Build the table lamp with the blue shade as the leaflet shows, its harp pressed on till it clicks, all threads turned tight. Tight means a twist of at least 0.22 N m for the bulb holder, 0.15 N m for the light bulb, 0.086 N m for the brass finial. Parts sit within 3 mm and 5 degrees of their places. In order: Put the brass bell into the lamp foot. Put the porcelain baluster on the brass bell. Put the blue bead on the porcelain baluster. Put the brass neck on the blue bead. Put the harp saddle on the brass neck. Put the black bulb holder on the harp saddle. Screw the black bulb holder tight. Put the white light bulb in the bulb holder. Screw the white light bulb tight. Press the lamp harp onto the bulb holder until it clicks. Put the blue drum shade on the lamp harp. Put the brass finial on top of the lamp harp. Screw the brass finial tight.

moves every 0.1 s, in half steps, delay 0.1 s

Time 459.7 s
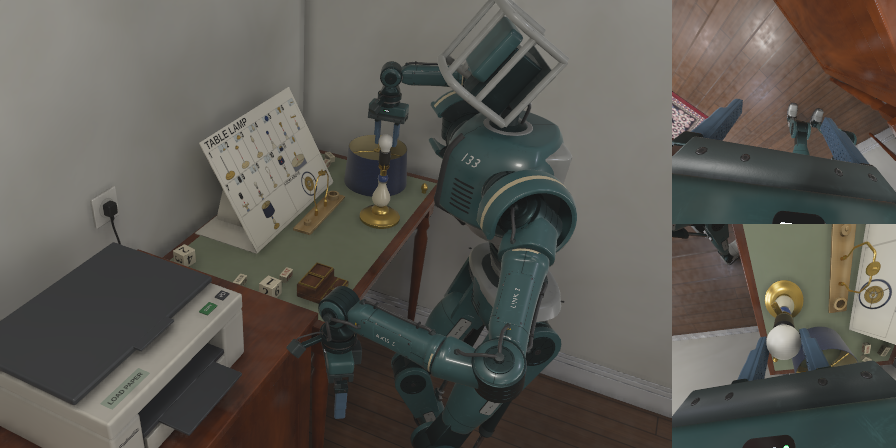C532 R544722721500600500411500546043e617663707 L506750496500600500487500599110e571696458

R500500500501622502500
R500500500501622502500
R500500500501620502500e502498499
R500500500503620500500
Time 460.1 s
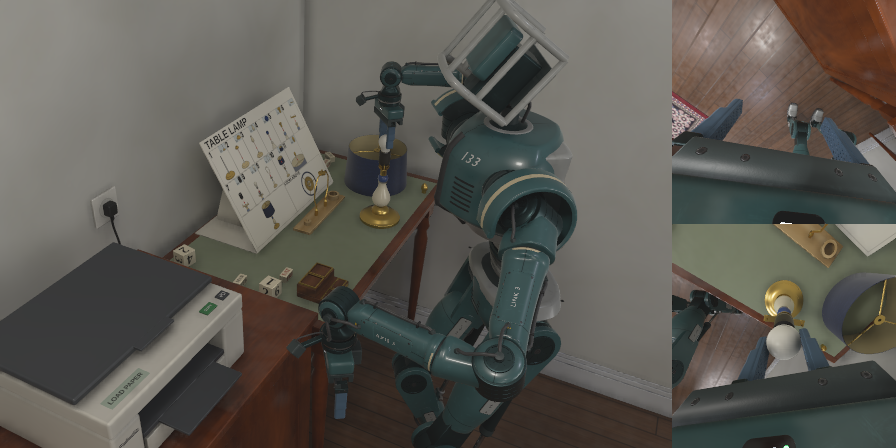C532 R544722721500600499489501599043e617663707 L506750496500600500487500599110e571696458

R500500500503622500500e500504500
R500500500503622500500
R500500500503622500500
R500500500502620499500e498500501
